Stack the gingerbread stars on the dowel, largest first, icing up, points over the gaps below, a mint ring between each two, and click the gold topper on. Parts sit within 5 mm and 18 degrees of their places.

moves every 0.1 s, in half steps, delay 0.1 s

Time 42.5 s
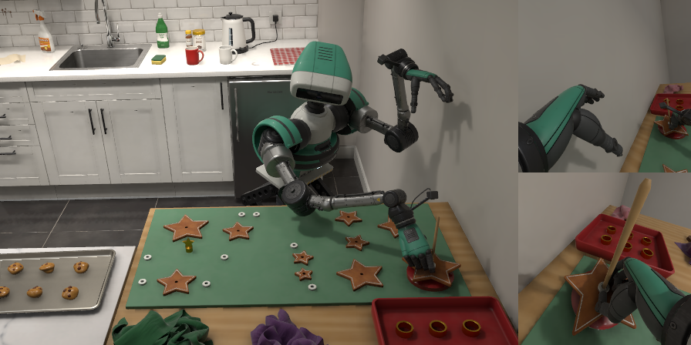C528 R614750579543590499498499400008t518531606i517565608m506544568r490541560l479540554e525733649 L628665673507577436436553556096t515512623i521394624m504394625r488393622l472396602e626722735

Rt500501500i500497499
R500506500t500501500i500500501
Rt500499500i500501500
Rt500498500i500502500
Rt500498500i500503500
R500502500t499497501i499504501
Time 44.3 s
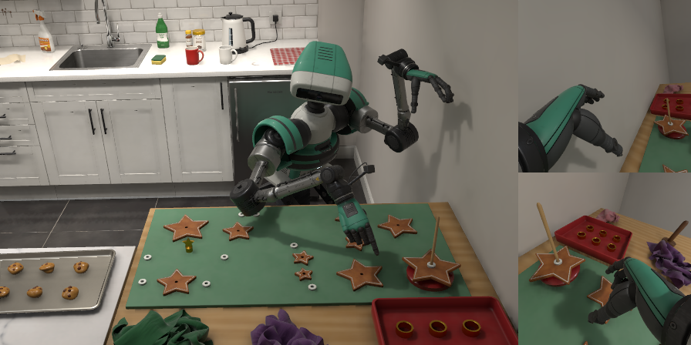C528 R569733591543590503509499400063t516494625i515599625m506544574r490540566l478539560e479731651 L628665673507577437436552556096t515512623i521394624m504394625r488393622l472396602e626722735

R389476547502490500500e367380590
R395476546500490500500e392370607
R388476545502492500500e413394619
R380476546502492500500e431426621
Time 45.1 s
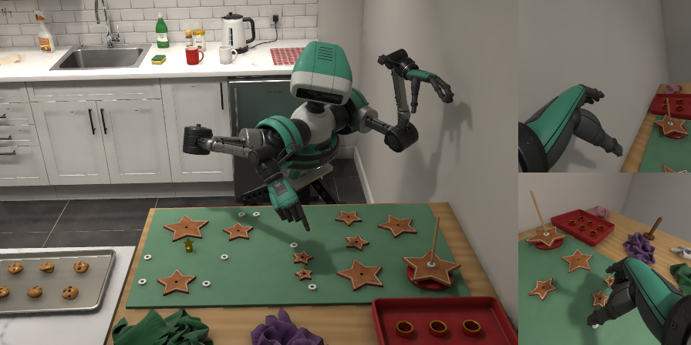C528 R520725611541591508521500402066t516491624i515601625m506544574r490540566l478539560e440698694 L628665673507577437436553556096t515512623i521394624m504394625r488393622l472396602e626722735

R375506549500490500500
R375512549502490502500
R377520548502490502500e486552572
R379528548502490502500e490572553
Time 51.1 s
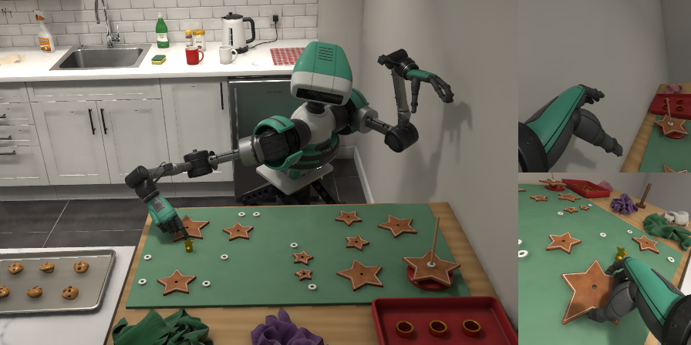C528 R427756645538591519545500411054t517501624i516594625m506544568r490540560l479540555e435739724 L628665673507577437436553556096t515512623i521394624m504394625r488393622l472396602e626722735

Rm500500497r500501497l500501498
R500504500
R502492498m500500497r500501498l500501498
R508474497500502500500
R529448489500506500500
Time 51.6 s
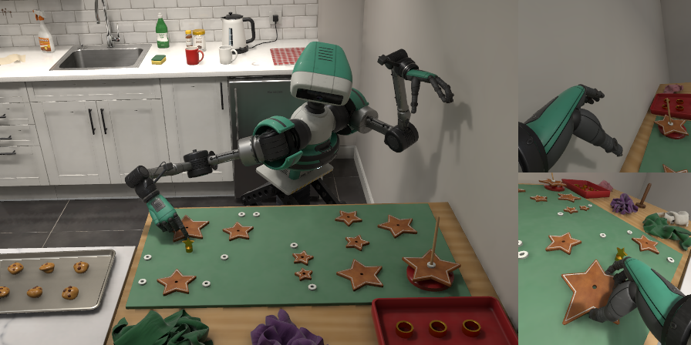C528 R427755645538591519545500411053t516501624i516594625m506544564r490541557l479541552e435739724 L628665673507577437436553556096t515512623i521394624m504394625r488393622l472396602e626722735

R554430480500510500500t501521500m500501499r500501499l500501499
R575420471500514498500
R589414466500518498500
R594412463500520498500t502521500i500480501r499501499
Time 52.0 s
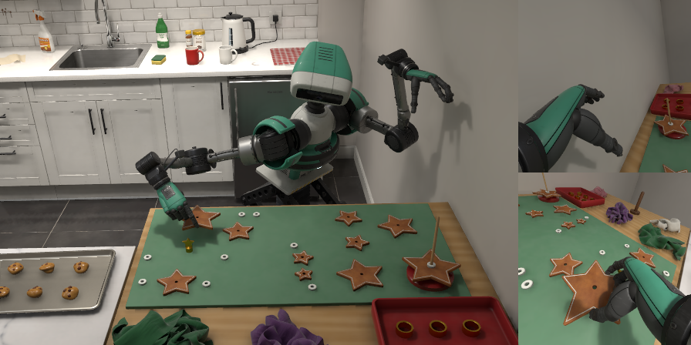C528 R439740640540590516537500407053t515501624i516594625m506545563r490542556l478542551e435736724 L628665673507577437436553556096t515512623i521394624m504394625r488393622l472396602e626722735

R594412463498518498500
R594414463498518496500e494472466
R595414465500520496500e495470458
R596418463500520496500e497460454
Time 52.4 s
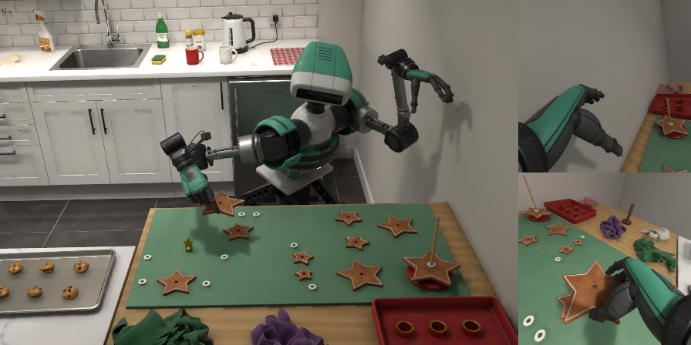C528 R460722632542590510524499403053t516501624i515594625m506545563r490543556l478542551e433729719 L628665673507577437436553556096t515512623i521394624m504394625r488393622l472396602e626722735

R600424460500520496500e498452450
R606434460500520498500e503454441
R612442459500520498500
R616454456500520496500
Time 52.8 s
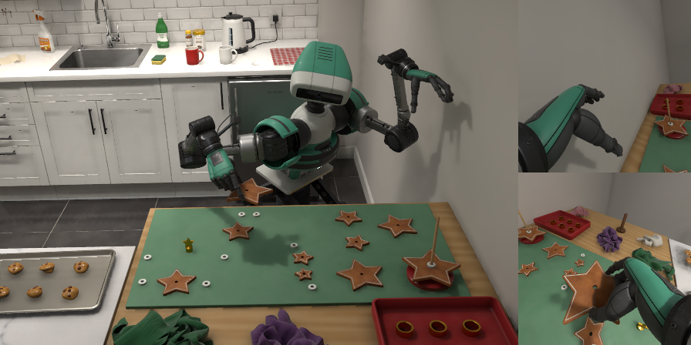C528 R481707624544590504510499400053t516501624i515594625m506545563r490543556l478542551e433720708 L628665673507577437436553556096t515512623i521394624m504394625r488393622l472396602e626722735

R618462454500520496500
R620474454500520496500
R623484454500520496500
R623494454500520498500e560494388
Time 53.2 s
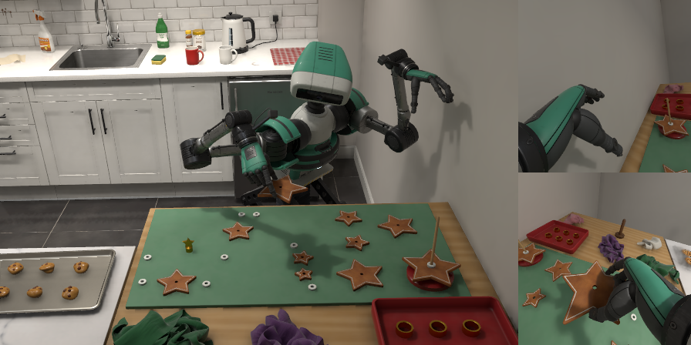C528 R507700614545589498495500400053t516501624i514594625m506545563r490543556l478542551e438711691 L628665673507577437436553556096t515512623i521394624m504394625r488393622l472396602e626722735

R623500452498520498500e579514378
R625502451498518496500
R625502453500518496500
R625500453500520498500e637532398
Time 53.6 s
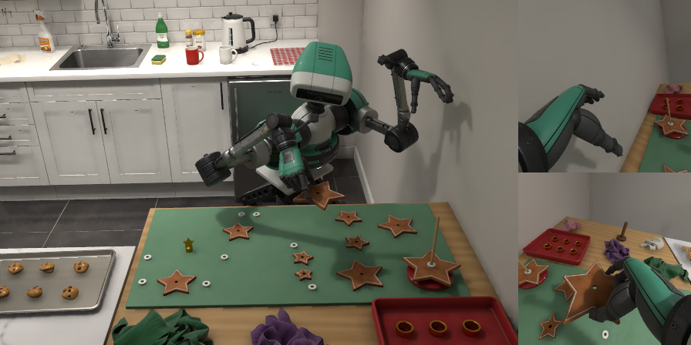C528 R533700604546589491482499402053t516501624i514594625m506545563r490543556l478542551e455713666 L628665673507577437436553556096t515512623i521394624m504394625r488393622l472396602e626722735

R625500453500520498500
R626500455498518498500
R626502455498518500500
R625500453498520500500
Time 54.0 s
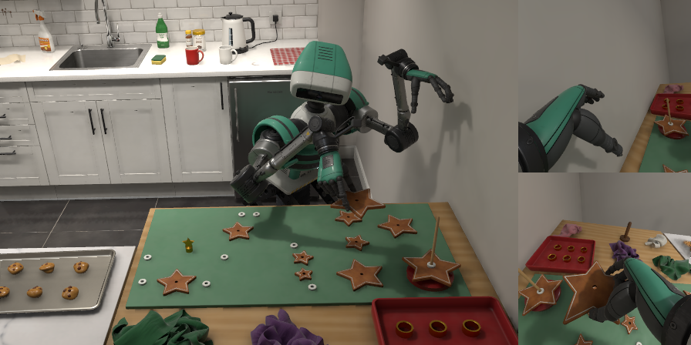C528 R559700594545588485468500405053t516501624i514594625m506545563r490543556l478542551e484717648 L628665673507577437436553556096t515512623i521394624m504394625r488393622l472396602e626722735

R623500454498520498500
R616500456498518498500
R602500462498516498500e602464510
R573498471496512498500
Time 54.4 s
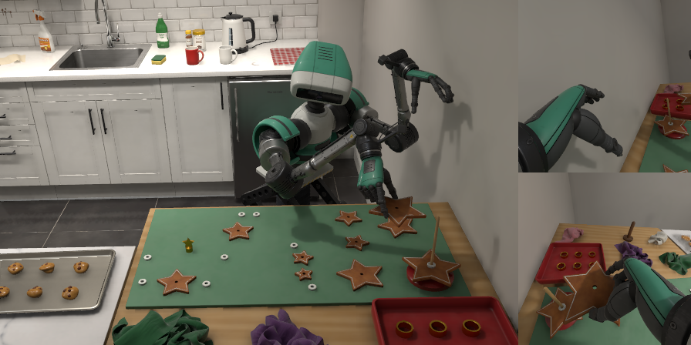C528 R584701584543588480455501410053t516501624i514594625m506545563r490543556l478542551e512713646 L628665673507577437436553556096t515512623i521394624m504394625r488393622l472396602e626722735

R544498481
R517496490498502500500
hold
R498498498
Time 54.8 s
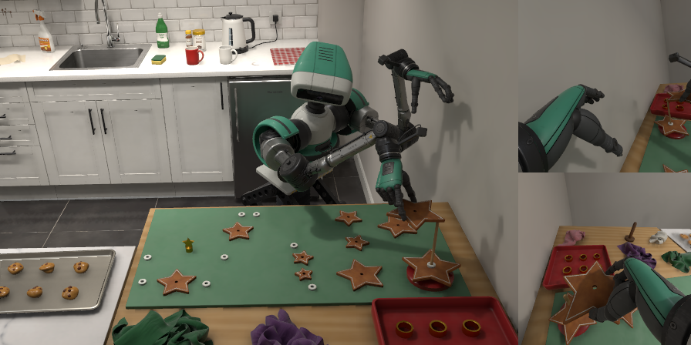C528 R593700581542588477452500413053t516501624i514594625m506545563r490543556l478542551e524708648 L628665673507577437436552556096t515512623i521394624m504394625r488393622l472396602e626722735

hold
R500500500
hold
hold
hold
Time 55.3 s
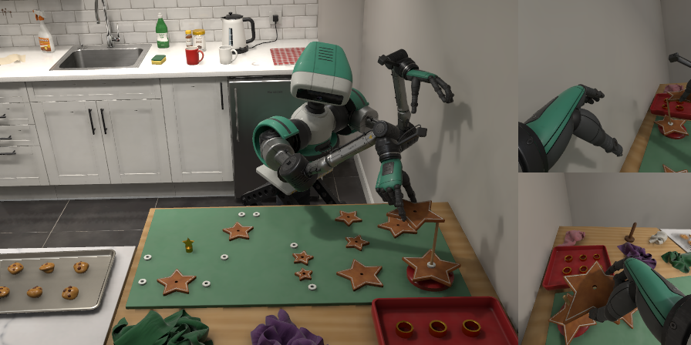C528 R593701581542588477452500412053t516501624i514594625m506545563r490543556l478542551e524708648 L628665673507577437436552556096t515512623i521394624m504394625r488393622l472396602e626722735

hold
R514500500
R532500502500500498500
R559500503498500496500
R573500504
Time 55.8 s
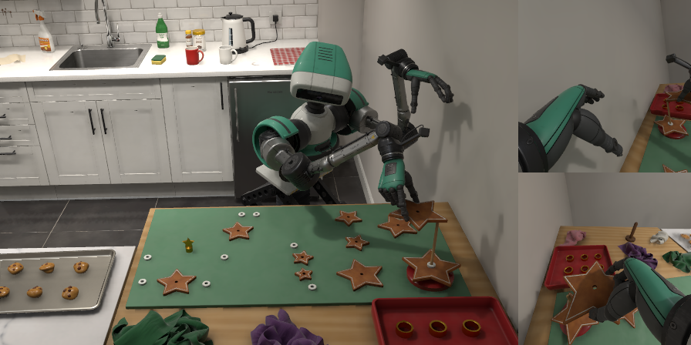C528 R596701581543587477452500412053t516501624i514594625m506545563r490543556l478542551e526708649 L628665673507577437436553556096t515512623i521394624m504394625r488393622l472396602e626722735

R565500503498500498500
R545500503
R520500502
R504502500
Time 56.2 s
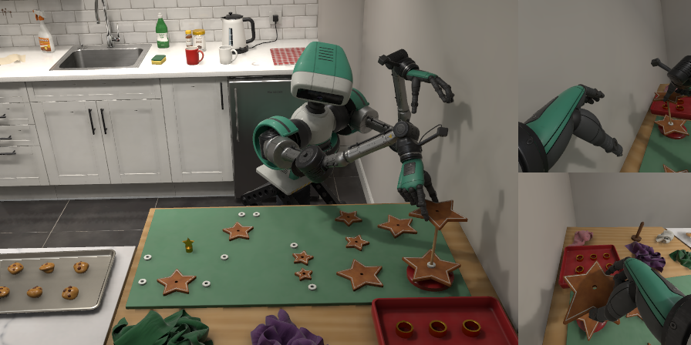C528 R609701581544587476452500412053t516501624i514594625m506545563r490543556l478542551e537704654 L628665673507577437436552556096t515512623i521394624m504394625r488393622l472396602e626722735

R498506498498500498500
R500512500
R500514502
R498514500
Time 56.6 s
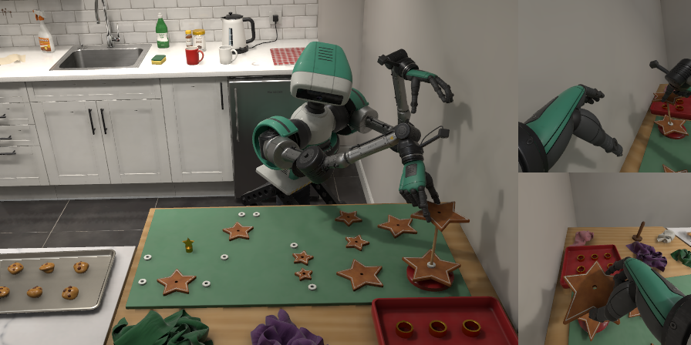C528 R610703581544586475452499412053t516501624i514594625m506545563r490543556l478542551e537705653 L628665673507577437436553556096t515512623i521394624m504394625r488393622l472396602e626722735

R498514500
R500514500
hold
hold
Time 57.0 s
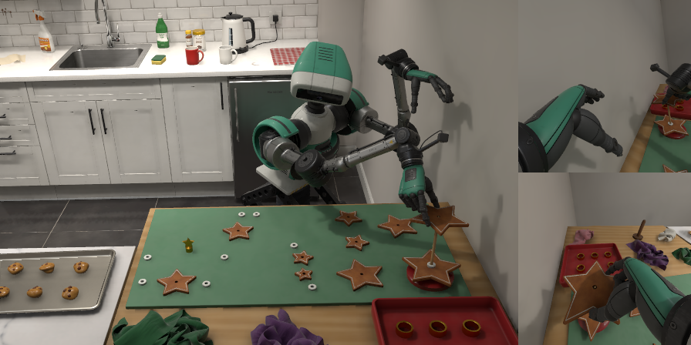C528 R610706581544586475452499413053t516501624i514594625m506545563r490543556l478542551e536708652 L628665673507577437436552556096t515512623i521394624m504394625r488393622l472396602e626722735

hold
hold
hold
R500512502
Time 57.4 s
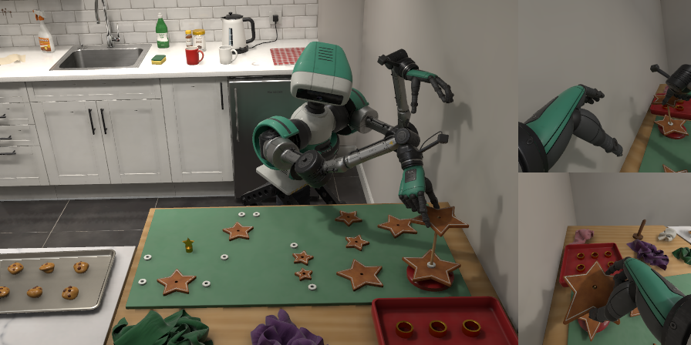C528 R610706581544586475452499412053t516501624i514594625m506545563r490543556l478542551e536708652 L628665673507577437436553556096t515512623i521394624m504394625r488393622l472396602e626722735

R500530502
R500554500
R500568500t500521500i502480501r500501500e476538487
R500578500
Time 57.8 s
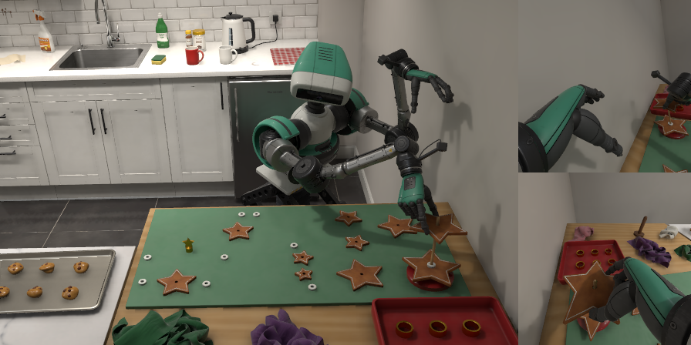C528 R610714581544586475452499413053t516502624i514594625m506545563r490543556l478542551e534712651 L628665673507577437436552556096t515512623i521394624m504394625r488393622l472396602e626722735

R498578502
R500580502
R500578500502500500500
R500574500
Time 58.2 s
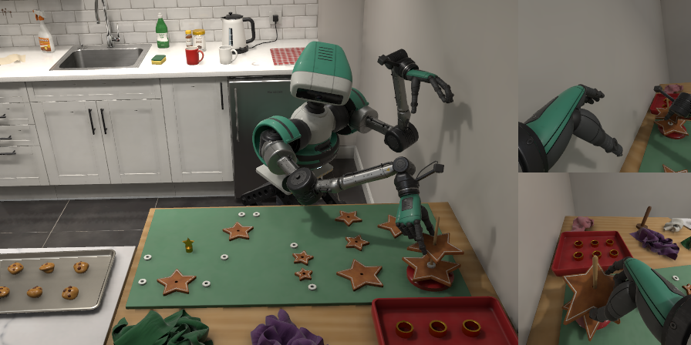C528 R610731581544586475451499413053t516502625i515595625m506545563r490543556l478542551e529722649 L628665673507577437436552556096t515512623i521394624m504394625r488393622l472396602e626722735

R500564500
R500546502
R500528502
R500512502
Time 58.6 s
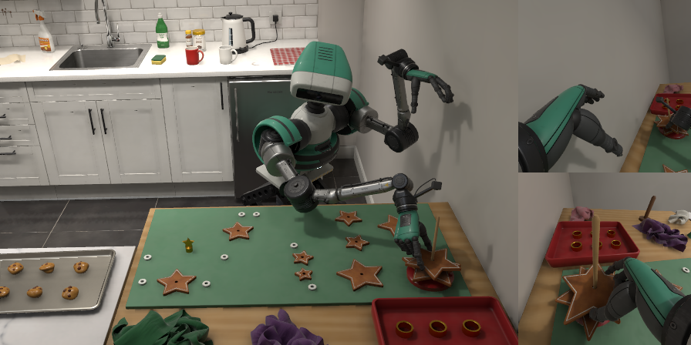C528 R610744581544586475451500413053t515502625i515595625m506545563r490543556l478542551e527729649 L628665673507577437436552556096t515512623i521394624m504394625r488393622l472396602e626722735

hold
hold
R500500500
Rt502521500i500480501
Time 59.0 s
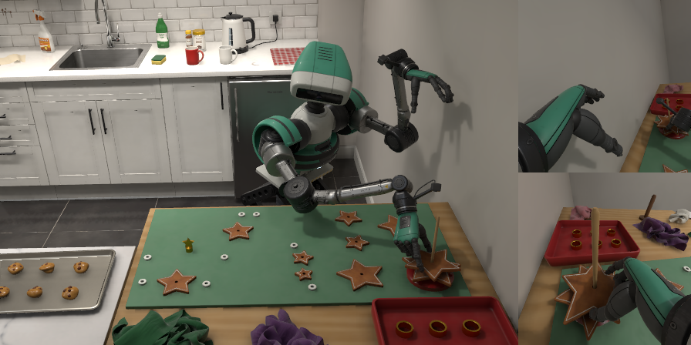C528 R610744581544586475451500413053t516502625i516595625m506545563r490543556l478542551e526730649 L628665673507577437436553556096t515512623i521394624m504394625r488393622l472396602e626722735

hold
Ri500481501
R500500500t501517500i500485501
Rt500506502i500495502m500499503r500499501
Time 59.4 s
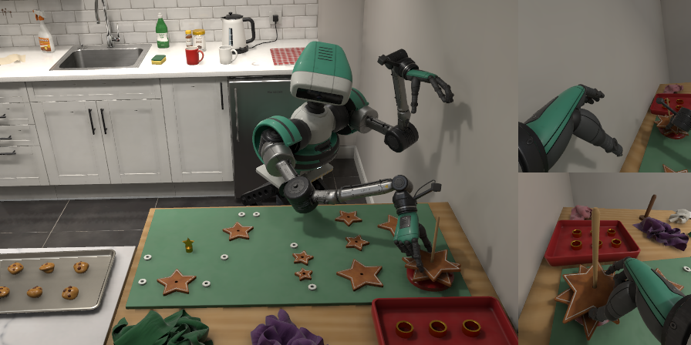C528 R610744581544586476452500413053t517502625i514595625m506545563r490543556l478542551e526730649 L628665673507577437436553556096t515512623i521394624m504394625r488393622l472396602e626722735

Rt499496501i501502501m500500506r500499502l500499501
Rt498489499i501509499m500501507r500499505l501498505
Ri501509498m500500506r500498506l501497505
Rt499491498m500499505r500499504l501499506
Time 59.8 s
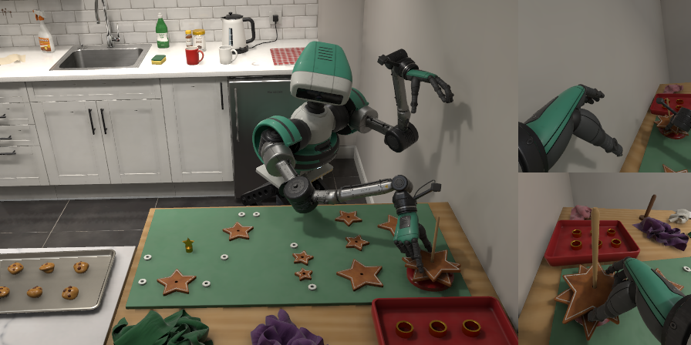C528 R610745581544586476451500413064t516495625i515601625m506545569r490542560l478540554e526730649 L628665673507577437436553556096t515512623i521394624m504394625r488393622l472396602e626722735

Rm500499504r500500502
Rt500497499r500500502l500500503
R500496502r500500502
R498484502r500500502
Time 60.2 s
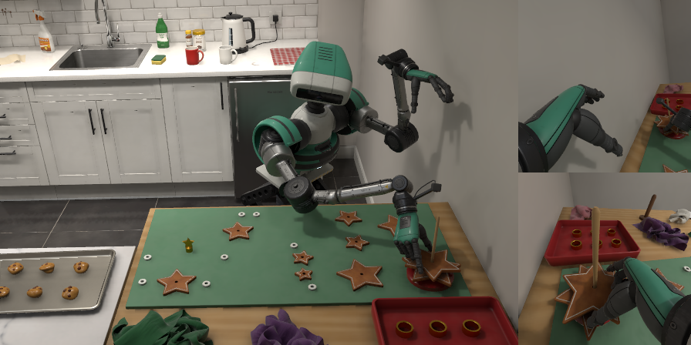C528 R610745581544586476451500413072t515488623i515606624m506544574r490541564l479539559e526730649 L628665673507577437436553556096t515512623i521394624m504394625r488393622l472396602e626722735

R491468505r500500502e493482495
R470454516500504500500
R442448525500506502500t500507502i500498501r500499501
R414452520502508502500t500513502i499492502
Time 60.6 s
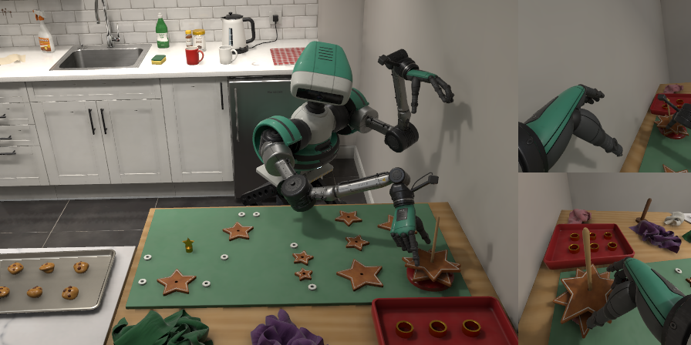C528 R606738583544586475450500413072t515488623i515605624m506544574r490541566l478539560e524727648 L628665673507577437436552556096t515512623i521394624m504394625r488393622l472396602e626722735

R394460506502512504500t500515500i499489501
R382472491502512504500t500511497i500488500
R379482480504512504500t500508492i500489494e415492496
R376492474504512504500t500510486i500488486e412492502
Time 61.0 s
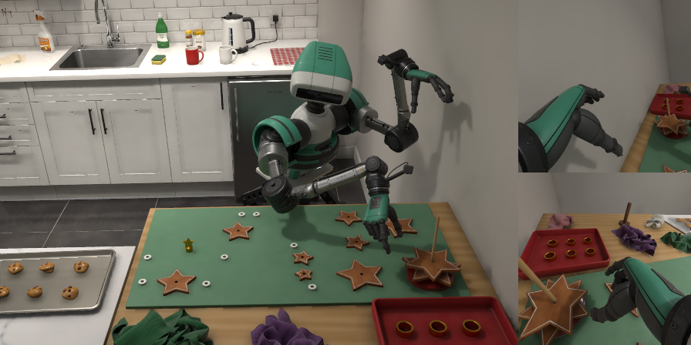C528 R583730583540587472444500417048t515505623i515591625m506544574r490540566l478539560e509727646 L628665673507577437436552556096t515512623i521394624m504394625r488393622l472396602e626722735

R378502472502512504500t501510486i501488484e414496508
R380518474502512504500t501510490i501490489e413500514
R382534473504512504500t500503496i500501501e414502520
R391552476504512504500t500507497i500497498m500500498r500500498l500500499e416500526
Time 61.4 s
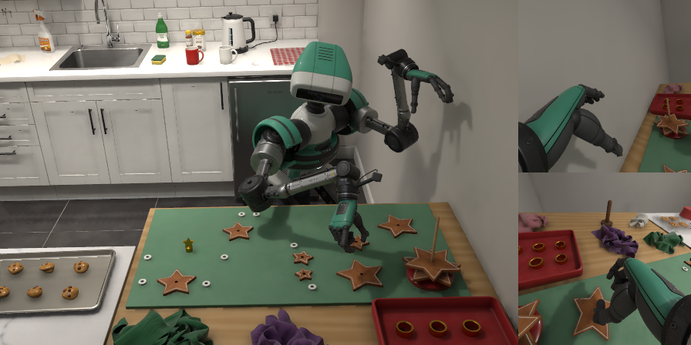C528 R558733578536589471436500423027t516518608i516576609m506544574r490540566l478539560e490726647 L628665673507577437436552556096t515512623i521394624m504394625r488393622l472396602e626722735

R399566477502512504500t500500499i501499497m500499500r500501500l501500500
R409572480502512504500t500503499i501494495m500500499r500500499l501500499
R422570485502510504500t501507498i502491497m500500497r500500497l501500497
R444554488t501509498i501491498m500500497r500500497
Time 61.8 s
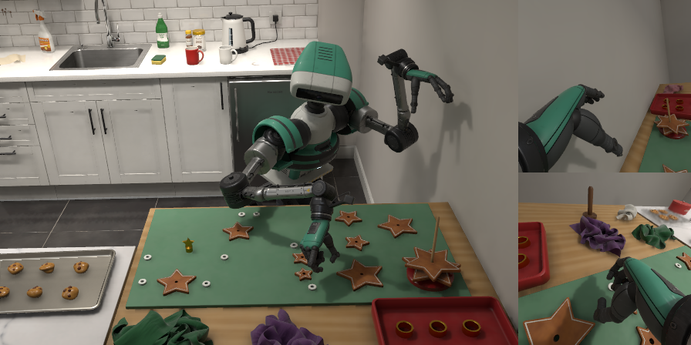C528 R537746573531590470430500429023t516521606i517573606m506544573r490540565l479539559e474726653 L628665673507577437436553556096t515512623i521394624m504394625r488393622l472396602e626722735

R465534492500504502500i501493499m500500497r500500497
R486516498t500495502i499506503m500500503r500500502l500500502
R496504500i499507503m500500504r500501503l500500502
hold
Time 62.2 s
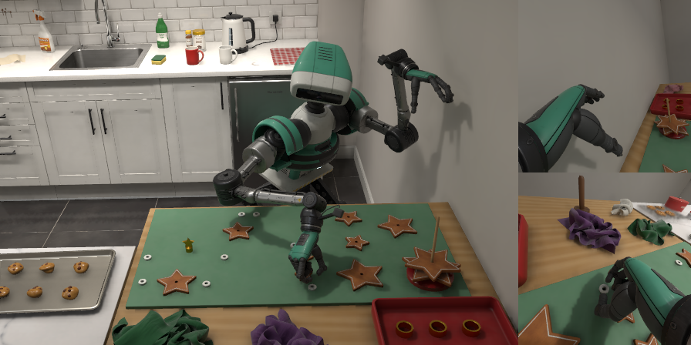C528 R530753571529591470428500430017t517525606i517569607m506544572r490540564l479539557e468725656 L628665673507577437436553556096t515512623i521394624m504394625r488393622l472396602e626722735

R500498500r500500502l500500502
Rt500499500
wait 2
R496508496
R489518491
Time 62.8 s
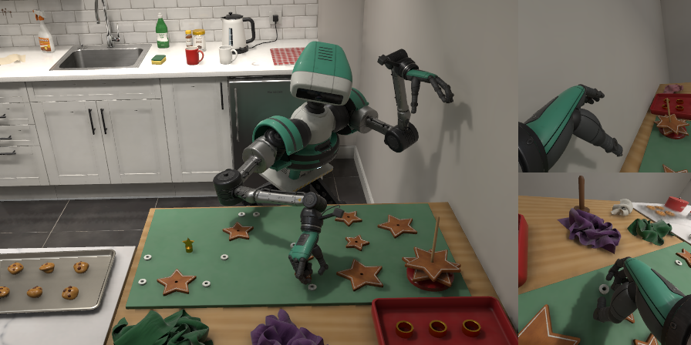C528 R530753571529591470428500430022t517521607i517572608m506544574r490540566l479539560e468725656 L628665673507577437436553556096t515512623i521394624m504394625r488393622l472396602e626722735

R487530489
R487536489
R491530495
R498518498
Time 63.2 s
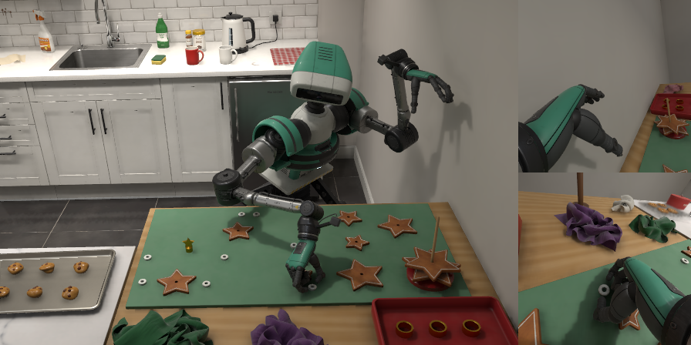C528 R528760569529591470428500430022t517521607i517572608m506544574r490540566l479539560e467725656 L628665673507577437436553556096t515512623i521394624m504394625r488393622l472396602e626722735

R500508500
R500508500
Ri499501500
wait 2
R500504500t500505501i501495501
R500502500t500511501i501489501
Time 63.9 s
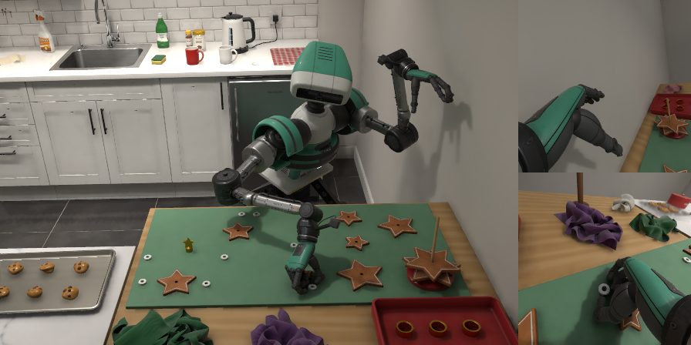C528 R528760569530590469428500430022t517521606i517573607m506544574r490540566l479539560e467725657 L628665673507577437436553556096t515512623i521394624m504394625r488393622l472396602e626722735

Rt499502500i500499500l500500499
R500502498t499504498i500498498m500500497r500500497l500500498
Rt499503498i500499498l501500497
R500500500m500500497r500500497
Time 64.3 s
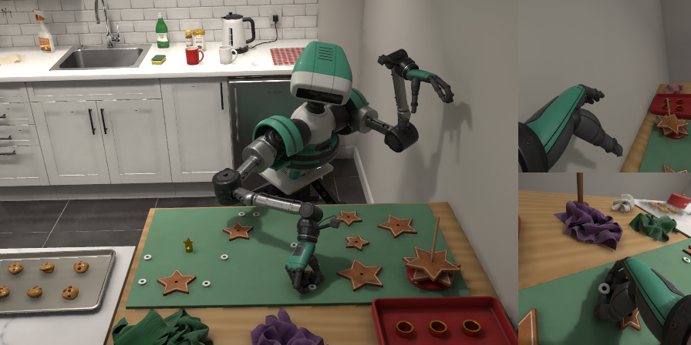C528 R528760569529591470428500430015t518526606i517568607m506544574r490540565l479539559e467725657 L628665673507577437436553556096t515512623i521394624m504394625r488393622l472396602e626722735

Ri500498500m500500497r500500497l501501497
Rt500502500i500498500m500500497r500500497
Ri500499500m500500497r500500497l500500498
Rm500500497r500501498l500501499
